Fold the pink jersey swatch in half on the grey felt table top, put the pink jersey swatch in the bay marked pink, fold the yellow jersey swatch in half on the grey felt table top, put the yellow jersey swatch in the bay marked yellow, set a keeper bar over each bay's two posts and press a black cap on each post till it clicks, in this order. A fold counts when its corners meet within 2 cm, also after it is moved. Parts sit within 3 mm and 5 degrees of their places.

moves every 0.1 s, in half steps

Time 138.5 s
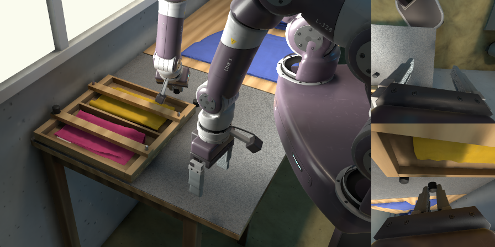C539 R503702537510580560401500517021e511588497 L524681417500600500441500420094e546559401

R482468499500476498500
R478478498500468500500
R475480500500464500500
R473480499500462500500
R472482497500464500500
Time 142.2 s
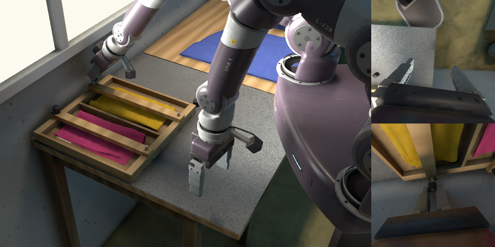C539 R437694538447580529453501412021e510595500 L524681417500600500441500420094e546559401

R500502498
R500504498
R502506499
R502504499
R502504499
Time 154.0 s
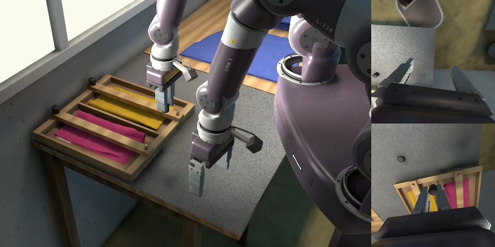C539 R495682481501600501449501414021e521559476 L524681417500600500441500420094e546559401

R450496396
R457506417
R467516444
R475528477
R484532498
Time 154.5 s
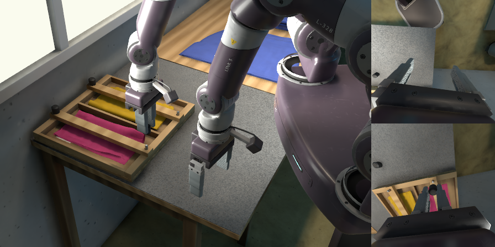C539 R485685463501600500449501414021e515564464 L524681417500600500441500420094e546559401

R493522504500500502500
hold
hold
hold
hold
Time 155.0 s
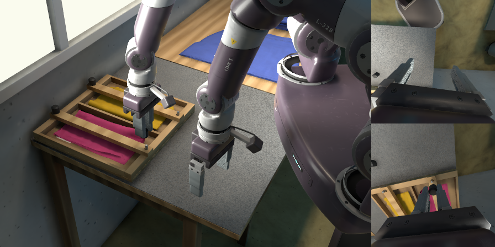C539 R484688464500600500449500414021e513567464 L524681417500600500441500420094e546559401

hold
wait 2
R506506500
R508514500
R508520500
R506522501
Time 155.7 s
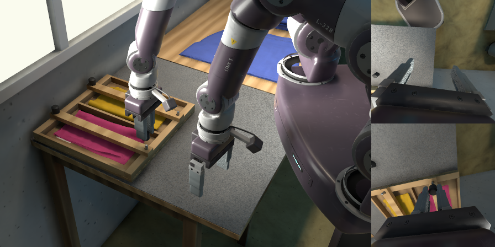C539 R485691464500600500449500414021e512569464 L524681417500600500441500420094e546559401

R504526501
R502526499
R500518498
R500510498
R502506499
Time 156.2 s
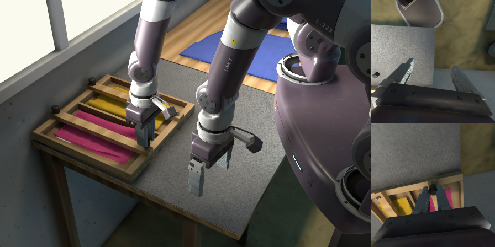C539 R485697464500600500449500414021e510573465 L524681417500600500441500420094e546559401

R502506499
hold
hold
R502498499
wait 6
R502502500
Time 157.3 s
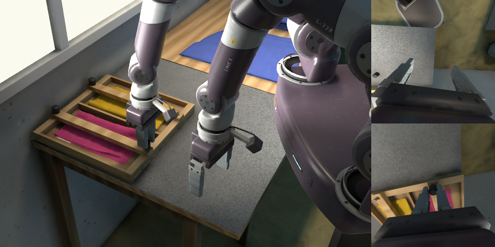C539 R485698464500600500449500414021e509574465 L524681417500600500441500420094e546559401

R502506499
R502510499
R502510499
R502510499
R502516499
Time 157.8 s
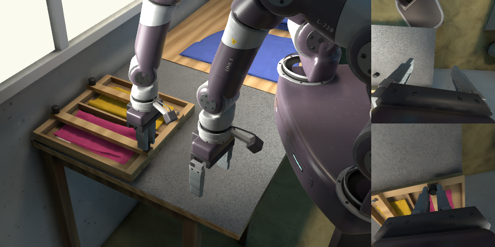C539 R485699464500600500449500414021e509576465 L524681417500600500440500420094e546559401

R502520500
R502522500
R502528500
R502530500
R500498500500500500500
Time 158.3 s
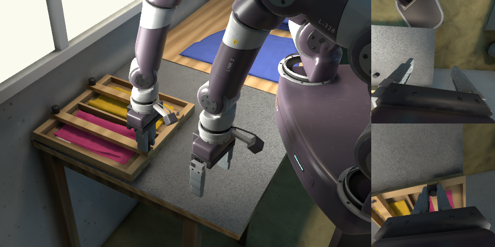C539 R485701464500600500449500414022e508577465 L524681417500600500441500420094e546559401

hold
L500498500
hold
hold
hold
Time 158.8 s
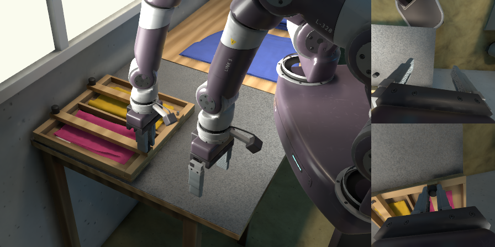C539 R485701464500600500448500414021e508577465 L524681417500600500441500420094e546559401

R502498499
hold
hold
hold
R502496499500500500510
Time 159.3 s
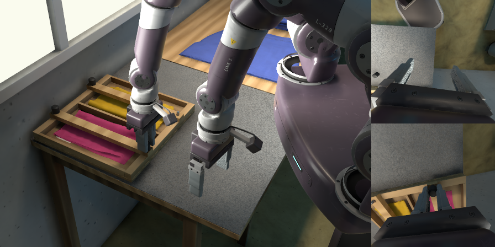C539 R485701464500600500448500414023e508577465 L524681417500600500441500420094e546559401

R502494499
R502492499500500500506
R504480499
R506468501
R523464522
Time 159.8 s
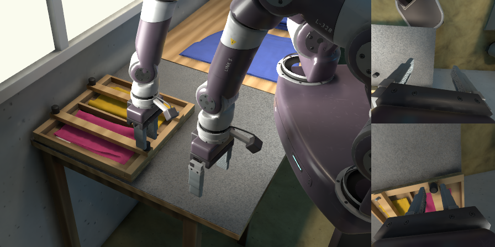C539 R485696465500600500449500414038e510574465 L524681417500600500441500420094e546559401

R543466548
R560480571
R569494584500498500500
R576502590
R576502590
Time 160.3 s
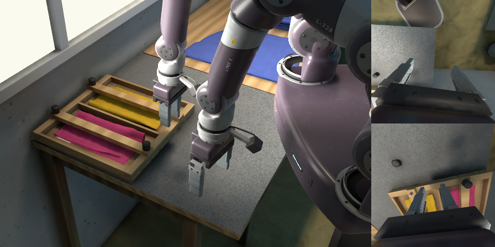C539 R502693485500600499449499414038e517567480 L524681417500600500440500420094e546559401

R573502585
R571502578
R556500564
R542500546
R523500522
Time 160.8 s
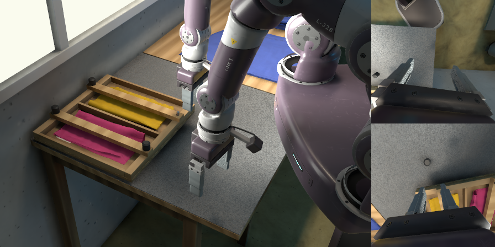C539 R515694502500600500449500414038e525567496 L524681417500600500441500420094e546559401

R511500507
hold
hold
hold
B493505500
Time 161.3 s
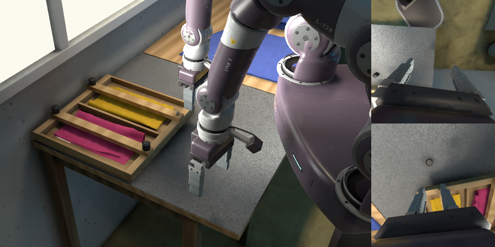C539 R516694503500600500449500414038e526567497 L524681417500600500441500420094e546559401

B482513500
B472520500
B471521500
B478516500
hold
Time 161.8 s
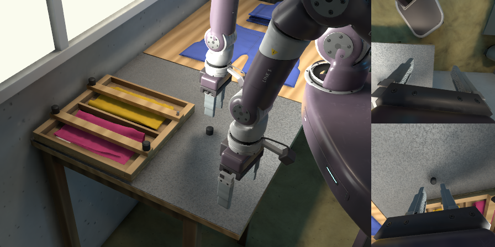C539 R531693494499600500449500414038e538567490 L539680408499600501440500420094e558559394

hold
hold
hold
hold
hold
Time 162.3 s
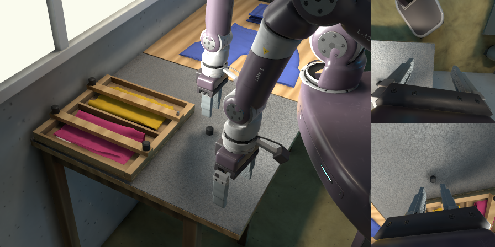C539 R528694495500600500449500414038e538567490 L537681410500600500441500420094e558559394

hold
hold
hold
hold
R502522499e481522512 Le500500498
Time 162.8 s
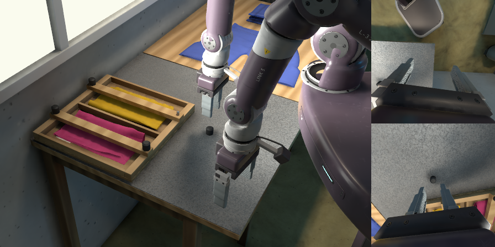C539 R528694496500600500449500414038e539567490 L536681410500600500440500420094e558559394

R502546499e468544521 Le500500498
R500560498e468560521
R499562498e476560514
R500552498e482554512
R502536499e487538509
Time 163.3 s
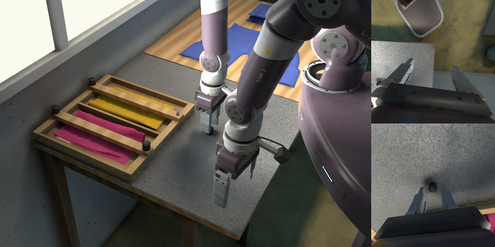C539 R528710495500600499449500414038e531581494 L536681410500600500441500420094e559560393

R502518499
hold
hold
R500498498500500500463
hold
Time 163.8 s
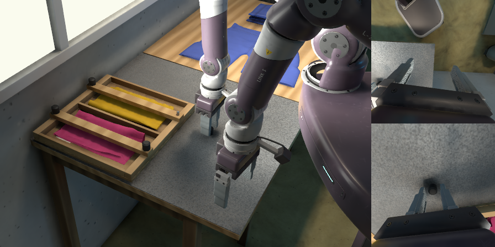C539 R528711495500600500449500414023e531583495 L537681410500600500441500420094e559560393

hold
hold
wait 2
R502470499
R502438499
R502410499
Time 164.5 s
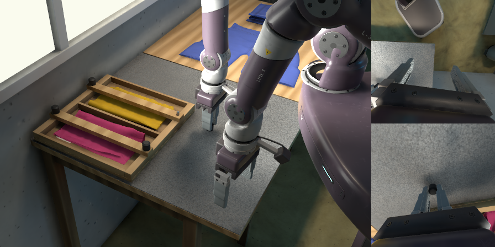C539 R528705495500600500449500414021e532577494 L536681410500600500441500420094e559560393

R500398500
R481398503
R454412509500500498500
R426442516
R408470522
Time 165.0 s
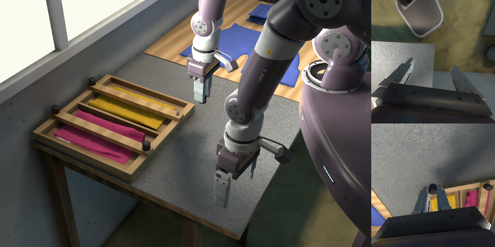C539 R519683497500600501449501414021e540559486 L537681410500600500441500420094e559560393

R416498522
R439514520
R465526514
R483528510
R495518505
